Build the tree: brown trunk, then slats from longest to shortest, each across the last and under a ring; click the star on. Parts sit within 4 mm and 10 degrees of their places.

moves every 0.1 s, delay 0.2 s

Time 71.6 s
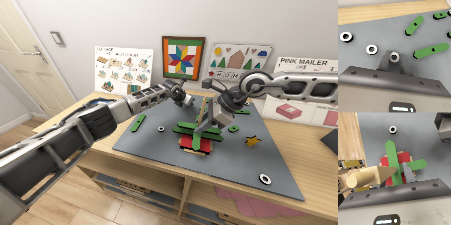C539 R526574322452587513527500596042e613517276 L530589381551570550570500429027e452549303 E501539

R527486510 L498463467
R530491525 L499463466
R526501537500501499500 L499463467
R522511542 L499461468
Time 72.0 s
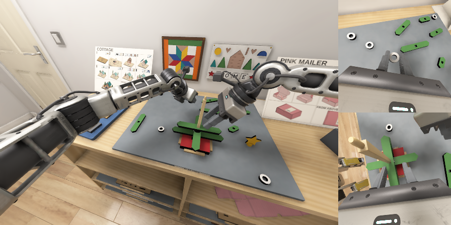C539 R535569325452586514527500596042e616517271 L529574369551570550570500429027e441544304 E501539

R520517543500501500500e488505517 L500461469
R522519542500502500500 L501461469
R522519542 L500461468e496475501
R521520541500502500500 L500462467
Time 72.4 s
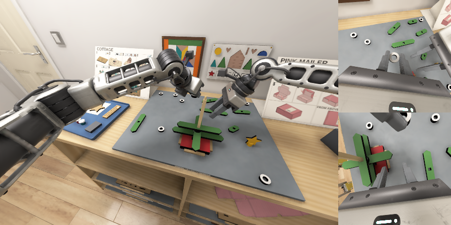C539 R546574343452587514529500596042e614520275 L529557355551570550570500429027e435536304 E501539

R520519540 L500465465
R519518537 L501470462
R514514529 L501477460
R510510520501501500500 L500485461
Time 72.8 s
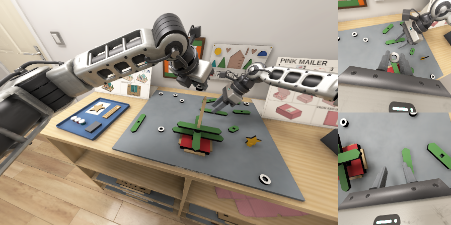C539 R555582361452587515530501595042e606525284 L529541340551570550570500429027e433527305 E501539

R505504511 L500496469
L500506479
R500500501 L500513490
L500514497
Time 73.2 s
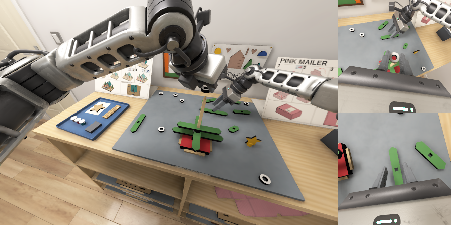C539 R558586368452586515531500595042e600529290 L529536325551570550570500429027e433522304 E501539

L500509500
hold
L500501500
hold
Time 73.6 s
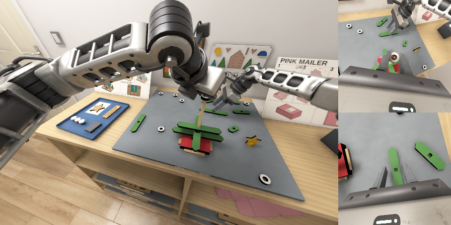C539 R558586368452586516531500595042e600529290 L529541323551570550570500429027e433524304 E501539

R500502500
R500509500
R500516500 L500502500
R500516500 L500505501
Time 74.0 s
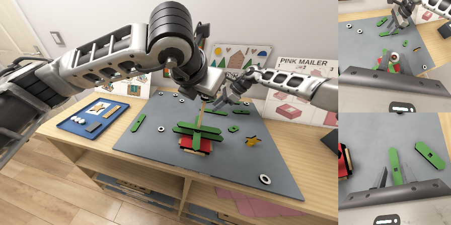C539 R559586368452586516531500595042e600529290 L529541323551570550570500429027e433524304 E501539

R500511500 L500507500
R500505500 L500505500
hold
hold
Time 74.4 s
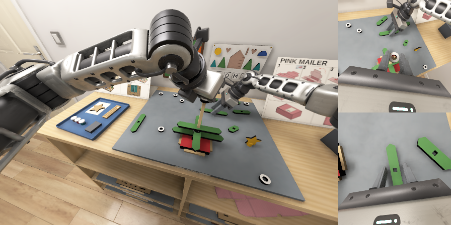C539 R558592368452586516531500595042e599532290 L529543323551570550570500429027e432525304 E501539

hold
R500500500500500500460 L500516500
R500500500500500500460 L500532500
R500500501500500500469 L500543500
L500545500
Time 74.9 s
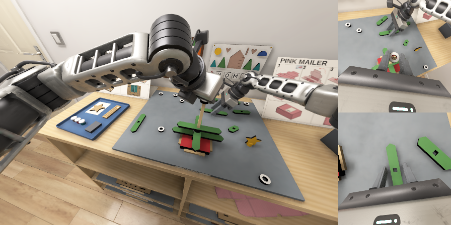C539 R558592368452586516531500595031e599532290 L529546323551570550570500429027e432527304 E501539

R500500500 L500541500
L500533499
L500524499
L499517500
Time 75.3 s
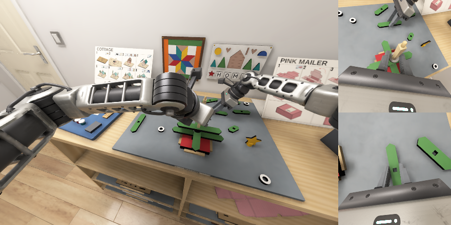C539 R559592368452586516531500595025e599532290 L529564323551570550570500429027e430538304 E501539

L500509500
hold
L500500500499500501500
hold
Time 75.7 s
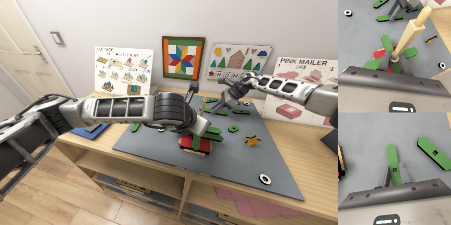C539 R559592368452586516531500595025e599532290 L529572323551570550570500429027e429543303 E501539

L500500500500500500500
hold
hold
R499492498500505500500 L500500500500500500517
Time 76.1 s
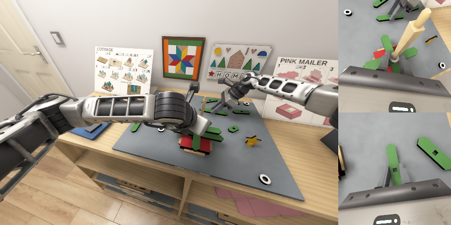C539 R559592368452586516531500595025e599532290 L529572323550571549570500429027e430543303 E501539

R497483496500510500500
R495477492500514499500
R491475488500516500500 L499499499
R489474483500518500500 L492495496
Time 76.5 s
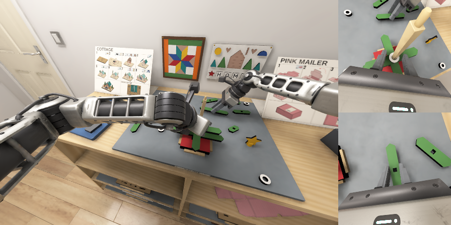C539 R558589368454586519538500592025e602530288 L529572323551571549570500429044e430543303 E501539

R487475480499518500500e514476484 L485490493e486490499
R486475479499518501500e510475485 L479486494e480489497
R486475479500519501500 L476487499e477493494
R487474478500519500500 L477493513500499500500e478495493
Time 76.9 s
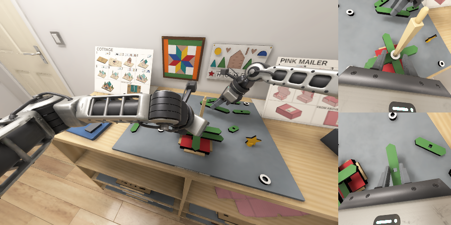C539 R553578361461587531561499580025e609520281 L525570321551571550570500429044e426541302 E501539

R487473478499518500500 L482500529500498500500
R488472479499519500500 L490507541500498500500
R490471479499519500500 L497511546500497500500
R490470480499519500500 L501514548500497500500
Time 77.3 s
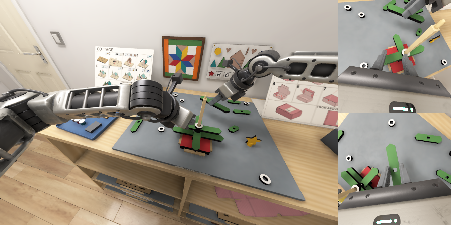C539 R548566351470586541580499560025e611510275 L516566327550571550571500430044e417539300 E501539

R490469480500518500500 L503514549500497500500
R490469481500518500500 L505514549500496500500
R490470481500519501500 L506513549501495500500
R489472481499519501500 L506513549501494500500e526500507
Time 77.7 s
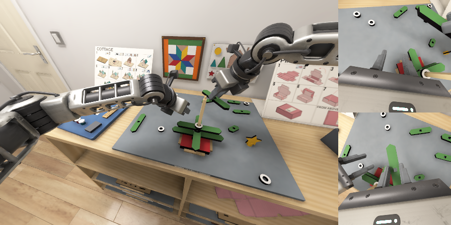C539 R543553342483587547594499535025e609500272 L516572348548571552574500433044e420541300 E501539

R488474481499518500500 L506514549500494500500
R487478482500518500500e479473499 L506514549500494500500
R485483482500518500500 L505515547500494500500
R484490482500518500500 L505513545501494500500
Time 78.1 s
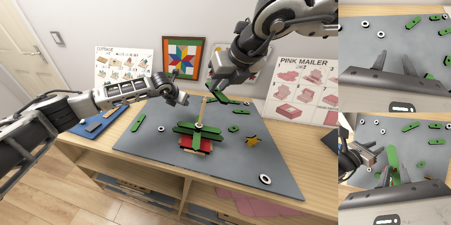C539 R538540334496587550600500508025e604490271 L518578369543571556579500439044e431542303 E501539

R483496484500516500500 L505512541501494500500
R484502487499513500500 L505509533501495500500
R487507491500509500500 L504507524500496500500
R493512495500505500500 L503504514
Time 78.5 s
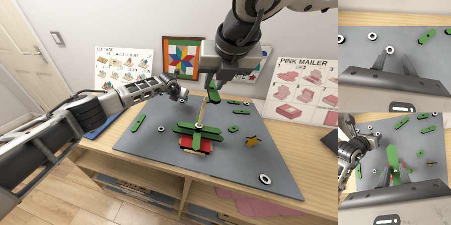C539 R532536326509586549598500482025e593481272 L520584389538571559584500446044e449543304 E501539

R498515498
R500510500
hold
R500500500
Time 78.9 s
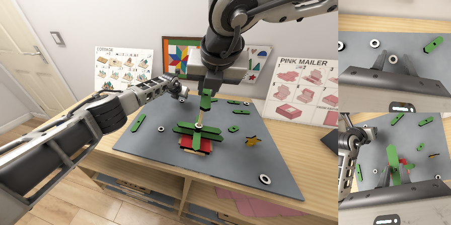C539 R528540324514587548596499473025e587479275 L520586396536571560586500449044e461542303 E501539

hold
L500501500
R500501500 L500508500
R500502500 L500516499
R500505500 L500516500
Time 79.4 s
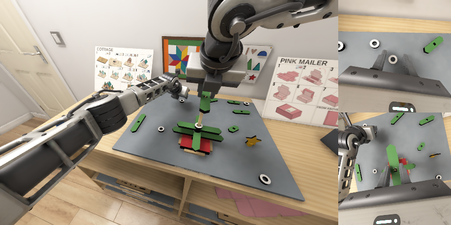C539 R528541324514587548596500473025e588480275 L521586396536571560586500449044e461542303 E501539

R500507500 L500511500
R500505500
L500502500
hold
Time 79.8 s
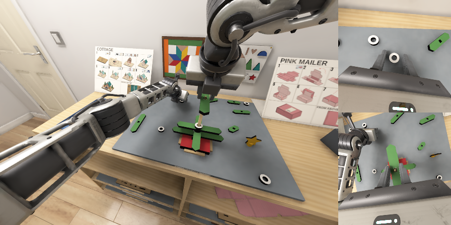C539 R528543324514587548596499473025e587480276 L521592396536571560586500449044e462544302 E501539

hold
R500515500 L500500500500500500460
R500530500 L500500500500500500460
R500540500e495510512 L500500500500500500460
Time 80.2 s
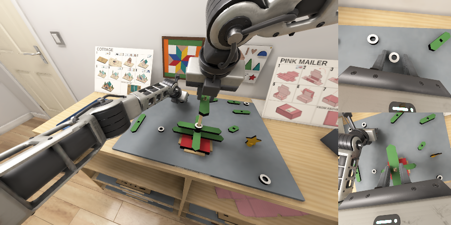C539 R528543324514587548596499473025e587480276 L521592396536571560586500449044e463545302 E501539

R500542500e493510513 L500500500500500500490
R500537500 L499500501500500500490
R500530499 L500500500500500500490
R500522499
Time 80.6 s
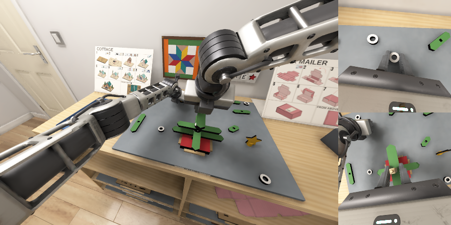C539 R528559324514587548596499473025e585484281 L521592395536571560586500449027e462545302 E501539

R500515500 L500500500
R500508500
hold
hold
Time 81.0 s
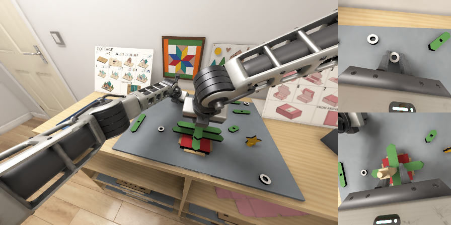C539 R528569324514586548596499473025e583488285 L521592396536571560586500449027e462545302 E501539

hold
hold
R500500500500500500500
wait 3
R500500501500500500519
hold
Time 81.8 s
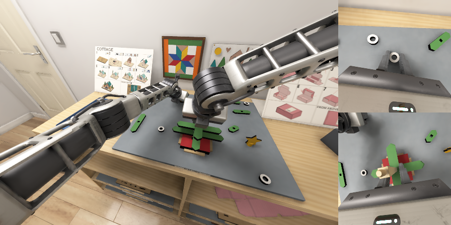C539 R528569324514586549596499473025e583488285 L521592396536571560586500449027e463545302 E501539

R500500500
hold
hold
hold
R500499500
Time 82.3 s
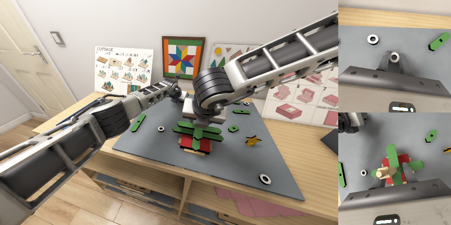C539 R528569324514586549596499473044e583488285 L521592396536571560586500449027e463544302 E501539

R499490498
R499478496500501500500
R501465500501503500500
R503457509502505500500
R509463523502507499500
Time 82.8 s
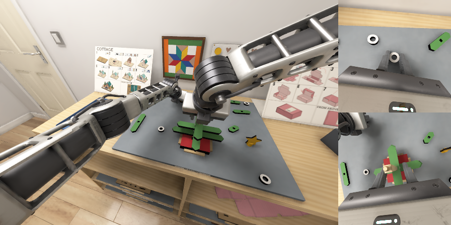C539 R528562323515586549596499472044e584486283 L521592396536571560586500449027e463544302 E501539

R515475536502508499500e500497497
R522489543501509500500e500503503
R526500544501509500500 L500499500
R531509541502508499500 L501491494
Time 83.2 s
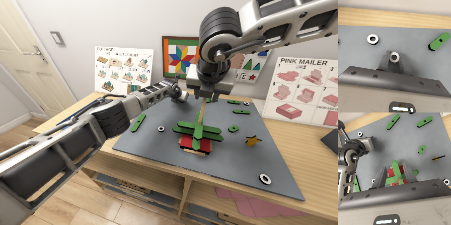C539 R533548334521584549592500462044e585483280 L521592396536571560586500449027e463545302 E501539

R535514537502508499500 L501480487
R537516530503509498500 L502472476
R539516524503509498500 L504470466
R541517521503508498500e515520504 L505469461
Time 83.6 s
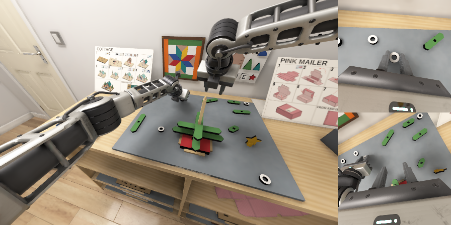C539 R547552352528583548586500450044e587488283 L521586392536571561586500449027e456544303 E501539

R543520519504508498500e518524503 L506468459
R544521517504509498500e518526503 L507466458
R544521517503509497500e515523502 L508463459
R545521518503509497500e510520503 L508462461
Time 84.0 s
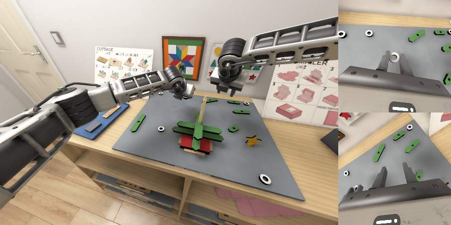C539 R565560361537580547579500439044e593496285 L523572375536571561586500449028e442538305 E501539

R544521519503509497500e509524504 L507462462
R543520520503509498500 L507461462
R542521522503509498500 L507461461
R541520525503509497500 L506464459
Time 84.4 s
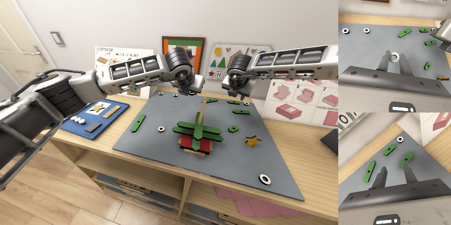C539 R585570369546577545570499428044e598507286 L526556358536571561586500449027e438531305 E501539

R539520526502509497500 L505467457
R538519525502509498500 L504472455
R537518524502509498500 L503478454
R531515520502508498500 L501488460
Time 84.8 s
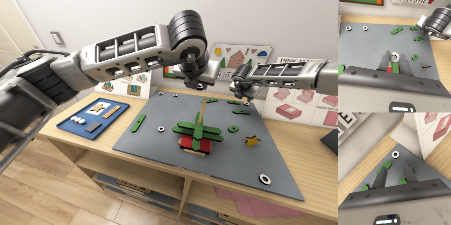C539 R603579379555574540559500419044e596516291 L528541340536571561586500449027e438522305 E501539

R523511515502506498500 L500499471
R513506509501503498500 L500508483
R505502504501501499500 L501514493
L501512498
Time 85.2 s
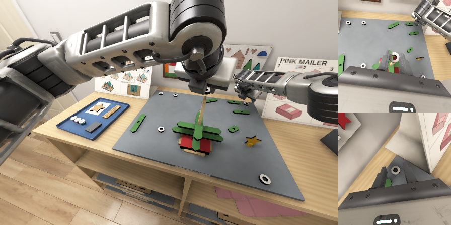C539 R616585387561571535549500413044e587527297 L528537324536571561586500449027e440517304 E501539

hold
L500501500
hold
hold
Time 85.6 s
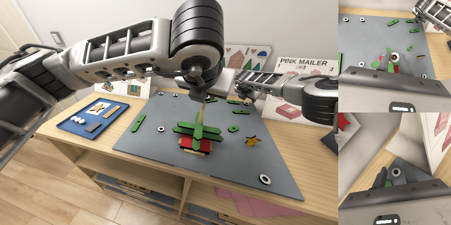C539 R616585387562570535549500413044e585529298 L528541323536571561586500449027e440519305 E501539

R499505500
R499514501 L500501501
R499517501 L500504501
R499514500 L500507500
R500507500 L500506499
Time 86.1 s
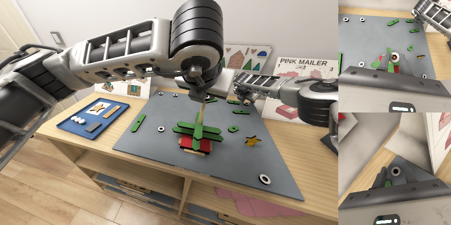C539 R616589387562570535549500413044e584531298 L528541324536571561586500449027e440519305 E501539

hold
R500500500
hold
R501500500500500500460
R500500500500500500460 L500509501
